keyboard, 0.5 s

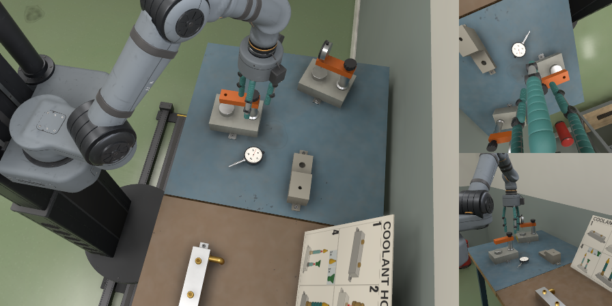R 24 893 576, -10 99 -8, -98 -11 -18, 70. Base. Camera 1074, -4 90 43, 100 4 0

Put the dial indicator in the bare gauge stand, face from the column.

> a5 f34 s47 i1 q43 j14 z11
